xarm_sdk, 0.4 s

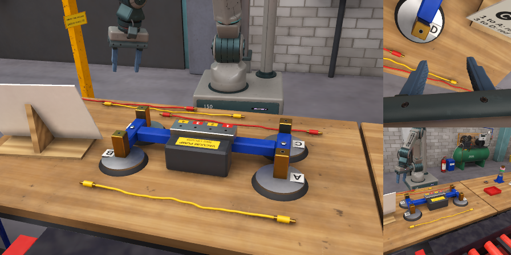R 427 -282 241, -3 -23 -97, 51 -84 18, 57. Base. Camera 1412 135 606, -85 -19 -49, -19 98 -4
arm.set_servo_cartesian([426.7, -281.9, 241.0, 169.3, 8.0, 29.4])
arm.set_gripper_position(440)
base.move(0.0, 0.0, 0.0)

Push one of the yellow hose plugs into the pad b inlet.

arm.set_servo_cartesian([526.7, -296.7, 201.1, 166.6, 17.1, 46.3])
